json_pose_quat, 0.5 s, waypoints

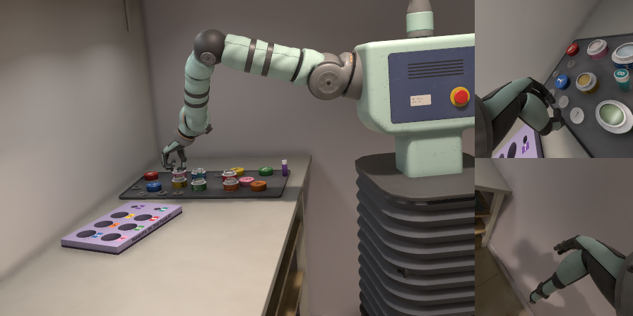R 380 -135 162, 0 0 -100, 100 0 0, 81, tips 13 -10 103, 18 89 104, 3 90 105. L 316 670 78, -1 0 -100, -48 -88 1, 5, tips 15 -27 90, 15 -52 91, 6 -36 63. Base. Camera -1373 551 544, 97 -4 -25, -7 -99 -8
{"right": {"position": [0.380, -0.135, 0.162], "rotation": [0.001, -0.707, -0.707, 0.000], "gripper": 0.081, "thumb": [0.013, -0.010, 0.103], "index": [0.018, 0.089, 0.104], "middle": [0.003, 0.090, 0.105]}, "left": {"position": [0.316, 0.670, 0.078], "rotation": [0.002, 0.969, -0.248, -0.004], "gripper": 0.005, "thumb": [0.015, -0.027, 0.090], "index": [0.015, -0.052, 0.091], "middle": [0.006, -0.036, 0.063]}, "base": [0.000, 0.000, 0.000]}

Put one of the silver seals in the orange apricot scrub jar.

{"right": {"position": [0.379, -0.136, 0.162], "rotation": [0.000, -0.707, -0.707, 0.001]}, "left": {"position": [0.316, 0.674, 0.050], "rotation": [-0.001, 0.974, -0.228, -0.001], "thumb": [0.014, -0.026, 0.090], "index": [0.014, -0.052, 0.092], "middle": [0.006, -0.036, 0.062]}}
